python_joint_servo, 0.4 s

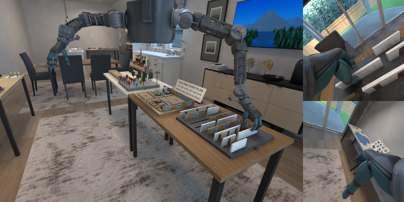R joints 78 110 -97 128 -116 39 -151, 391 -471 1207, 0 0 -100, 100 -1 0, 96, tips 15 -12 123, 21 106 124, 4 106 125, -13 107 122. L joints -19 77 -41 77 -18 -22 134, 292 682 900, 5 4 -100, -74 -67 -6, 26, tips 15 -26 124, 24 -67 126, 6 -68 125, -10 -40 66. Torso joints 618. Base. Camera 1198 327 1366, -90 -24 -37, -26 97 2
right.servo_j([1.365, 1.923, -1.686, 2.230, -2.017, 0.688, -2.631])
right.gripper.move(0.096)
right.move_thumb(0.015, -0.012, 0.123)
right.move_index(0.021, 0.106, 0.124)
right.move_middle(0.004, 0.106, 0.125)
right.move_ring(-0.013, 0.107, 0.122)
left.servo_j([-0.326, 1.343, -0.715, 1.348, -0.314, -0.385, 2.334])
left.gripper.move(0.026)
left.move_thumb(0.015, -0.026, 0.124)
left.move_index(0.024, -0.067, 0.126)
left.move_middle(0.006, -0.068, 0.125)
left.move_ring(-0.010, -0.040, 0.066)
torso.move(0.618)
base.move(0.000, 0.000, 0.000)

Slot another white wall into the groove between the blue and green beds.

left.servo_j([-0.292, 1.271, -0.713, 1.275, -0.338, -0.361, 2.299])
left.gripper.move(0.014)
left.move_thumb(0.015, -0.031, 0.124)
left.move_index(0.024, -0.058, 0.126)
left.move_middle(0.006, -0.061, 0.125)
left.move_ring(-0.010, -0.040, 0.065)
